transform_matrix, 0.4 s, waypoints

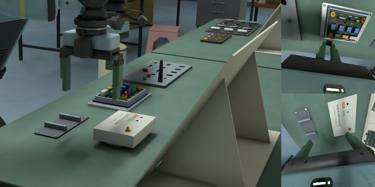R 610 -268 115, 1 0 -100, 100 5 1, 109. L 486 53 84, 0 -1 -100, -2 -100 1, 17. Base. Camera 1104 -1095 412, -39 87 -30, 90 43 5
right matrix: -0.050 0.999 0.010 0.610 0.999 0.050 0.000 -0.268 0.000 0.010 -1.000 0.115; gripper: 0.109
left matrix: 1.000 -0.021 0.001 0.486 -0.021 -1.000 -0.008 0.053 0.002 0.008 -1.000 0.084; gripper: 0.017
base: 0.000 0.000 0.000

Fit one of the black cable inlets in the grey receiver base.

right matrix: -0.050 0.999 0.010 0.610 0.999 0.050 0.001 -0.268 0.000 0.010 -1.000 0.114
left matrix: 0.999 0.049 0.002 0.487 0.049 -0.999 -0.008 0.035 0.002 0.008 -1.000 0.060; gripper: 0.000
